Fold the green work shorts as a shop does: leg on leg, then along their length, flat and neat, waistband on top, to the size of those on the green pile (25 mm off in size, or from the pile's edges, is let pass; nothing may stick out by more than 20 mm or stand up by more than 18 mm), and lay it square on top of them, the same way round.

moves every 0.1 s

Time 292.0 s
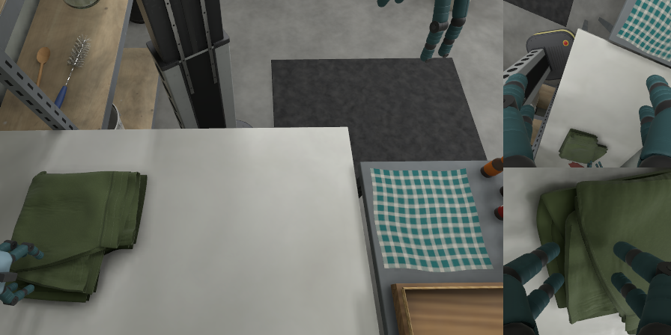C566 R378676273502599515515485598051t518466631i519533631m481534631r481466631e381565315 L569596360491600497536500407112t518566631i519433631m481434631r481566631e597538436

R500507500
R500507500500499500500
R500506501
R500506501
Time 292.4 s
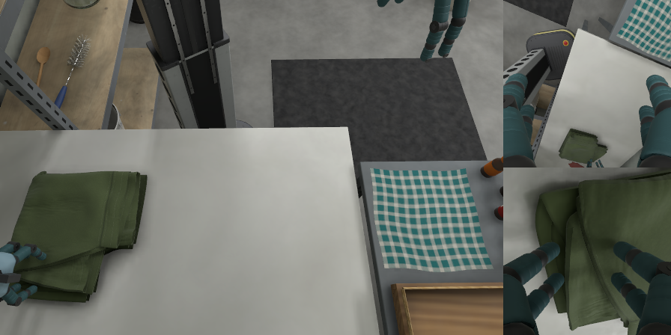C566 R379679272502599516514484598051t518466631i519533631m481534631r481466631e383567315 L569596360491600497536500407112t518566631i519433631m481434631r481566631e597538436

R500506501
R500506501
R500506501
R500506501
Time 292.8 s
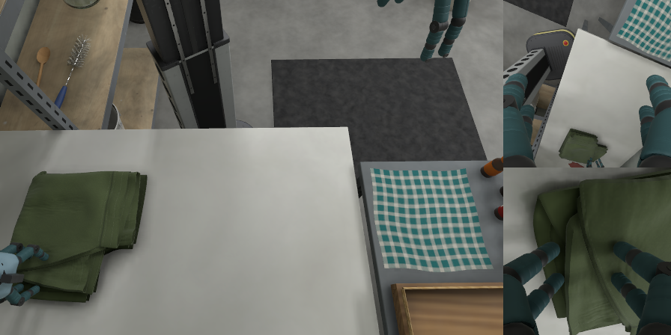C566 R378681272502599515514484598051t518466631i519533631m481534631r481466631e385570315 L569596360491600497536500407112t518566631i519433631m481434631r481566631e597538436

R500506501
R500505501
R500505501
R500499501
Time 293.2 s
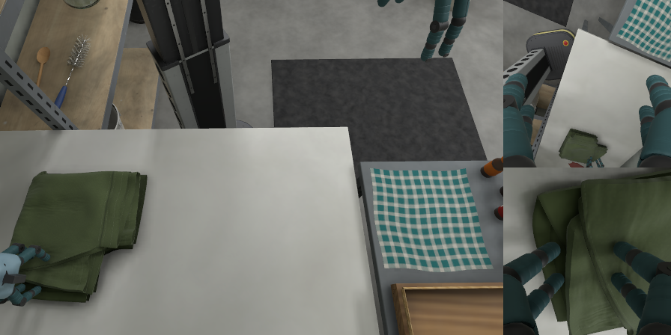C566 R378683272502599515514485598051t518466631i519534631m481534631r481466631e386572315 L569596361491600497536500407112t518566631i519433631m481434631r481566631e597538436

hold
hold
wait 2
Ri500501501
hold
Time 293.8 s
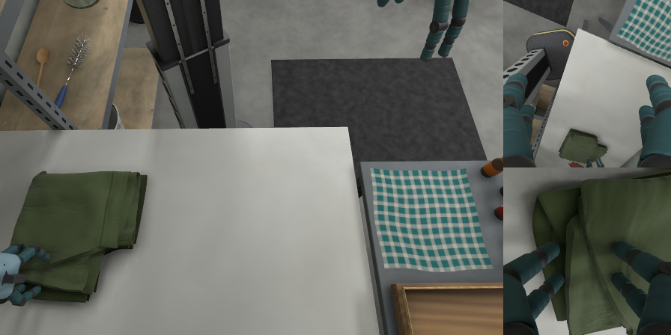C566 R379682272502599515514484598052t518466631i519534631m481534631r481466631e386571315 L569596361491600497536500407112t518566631i519433631m481434631r481566631e597538436

R500500501
R500501501
R500502501
hold
R500502502
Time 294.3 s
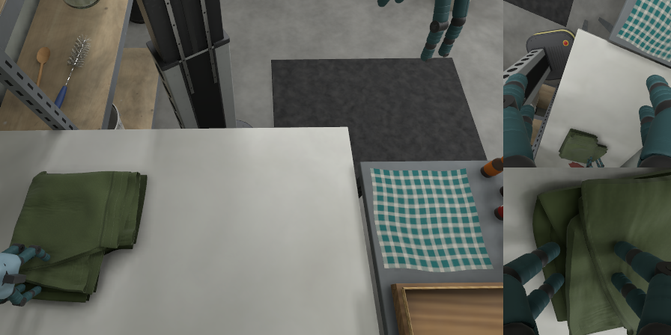C566 R378682272502599515514485598052t518466631i519534632m481534631r481466631e386571315 L569596361491600497536500407112t518566631i519433631m481434631r481566631e597538436

hold
Ri500500499
Rm500499500
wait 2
Rt500505500i500495500m500495500r500505500
hold
R500501503m500495500r500505500
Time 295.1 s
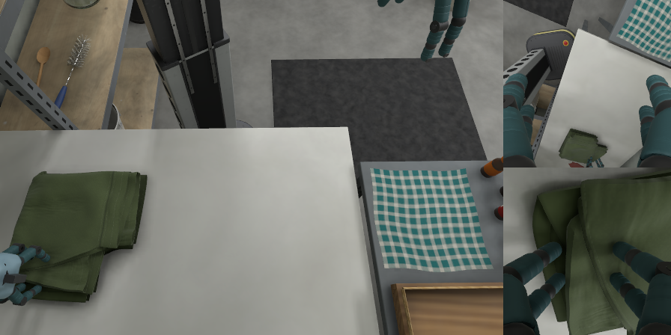C566 R378683272502599515514485598047t518469631i519532631m481532631r481469631e386572315 L569596361491600497536500407112t518566631i519433631m481434631r481566631e597538436

Rt500505500i500495500m500495500r500505500
R500501504t500505500m500495500r500505500
Rt500505500i500495500m500495500r500505500
R500501503t500505500i500495500m500495500r500505500
